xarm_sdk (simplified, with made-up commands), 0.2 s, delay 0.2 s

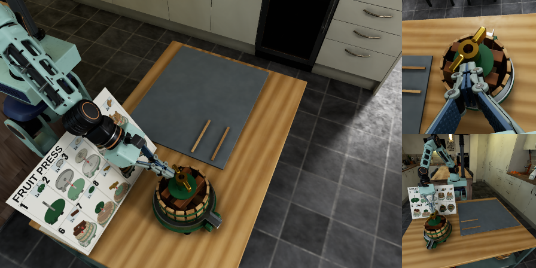R 682 -169 1079, 62 18 -76, 28 -96 1, 0. Base. Camera 948 -499 1867, -25 51 -82, 90 43 0
arm.set_servo_cartesian([681.5, -169.1, 1078.5, 179.5, -40.4, 16.5])
arm.set_gripper_position(0)
base.move(0.0, 0.0, 0.0)

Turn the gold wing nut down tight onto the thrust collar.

arm.set_servo_cartesian([722.4, -124.2, 1077.8, 179.8, -40.2, 16.6])
base.move(0.0, 0.1, 0.0)
